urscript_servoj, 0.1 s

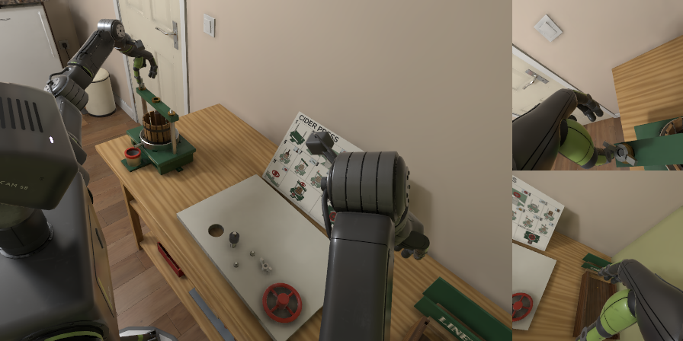R joints 126 45 -83 92 -90 97 -134, 487 -218 464, 0 0 -100, 100 0 0, 96, tips 15 -12 123, 21 106 124, 4 106 125, -13 107 122, -28 104 102. L joints 110 88 -79 42 76 -75 -15, 326 809 274, 0 -1 -100, -82 -58 0, 51, tips 15 -11 125, 24 -77 125, 6 -77 125, -10 -40 66, -21 -39 59. Torso joints 402. Base. Camera 172 -366 856, 39 63 -67, 90 -43 12
servoj([2.2032, 0.7931, -1.4447, 1.5982, -1.5765, 1.6875, -2.3366]) # right
rq_move(0) # right
set_thumb([0.015, -0.012, 0.123]) # right
set_index([0.021, 0.106, 0.124]) # right
set_middle([0.004, 0.106, 0.125]) # right
set_ring([-0.013, 0.107, 0.122]) # right
set_little([-0.028, 0.104, 0.102]) # right
servoj([1.9254, 1.5322, -1.3780, 0.7287, 1.3213, -1.3136, -0.2539]) # left
rq_move(121) # left
set_thumb([0.015, -0.011, 0.125]) # left
set_index([0.024, -0.077, 0.125]) # left
set_middle([0.006, -0.077, 0.125]) # left
set_ring([-0.010, -0.040, 0.066]) # left
set_little([-0.021, -0.039, 0.059]) # left
set_torso([0.402])
set_base([0.000, 0.000, 0.0000])

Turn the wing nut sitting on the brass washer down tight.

servoj([2.2028, 0.7964, -1.4443, 1.5990, -1.5757, 1.6873, -2.3383]) # right
servoj([1.8846, 1.5501, -1.3895, 0.8546, 1.3249, -1.2997, -0.1375]) # left
rq_move(132) # left
set_thumb([0.014, -0.016, 0.124]) # left
set_ring([-0.010, -0.040, 0.065]) # left
set_base([0.000, 0.000, 0.0004])
